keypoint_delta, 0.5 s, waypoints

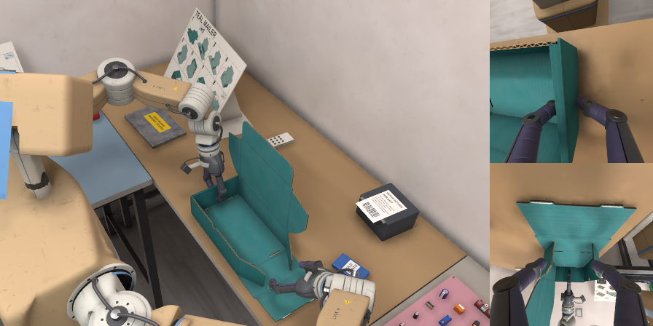R 129 956 636, -42 66 62, -83 0 -55, 70, tips 0 -47 146, 0 39 146. L -51 987 910, 13 97 -21, -53 24 81, 5, tips 0 14 145, 0 -8 144. Base. Camera 1019, 2 68 73, 100 -3 0

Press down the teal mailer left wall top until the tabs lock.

R502486497487500492512500508t500509500i500497500 L500500500503498496498500503t500493498i500518490
